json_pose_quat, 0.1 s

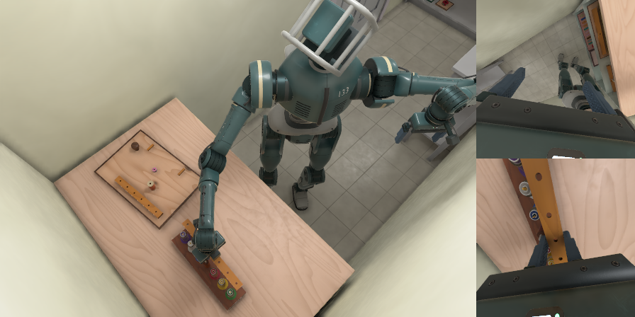R 565 -407 142, -1 0 -100, -64 77 0, 30. L 289 280 455, 0 0 -100, 0 -100 0, 110. Base. Camera 828 -302 1421, -45 0 -89, 3 100 -1
{"right": {"position": [0.565, -0.407, 0.142], "rotation": [0.004, 0.340, -0.941, 0.000], "gripper": 0.030}, "left": {"position": [0.289, 0.280, 0.455], "rotation": [0.001, -1.000, -0.001, 0.000], "gripper": 0.110}, "base": [0.000, 0.000, 0.000]}

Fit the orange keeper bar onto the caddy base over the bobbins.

{"right": {"position": [0.568, -0.406, 0.143], "rotation": [0.002, 0.339, -0.941, 0.000], "gripper": 0.024}, "left": {"position": [0.289, 0.279, 0.455]}}
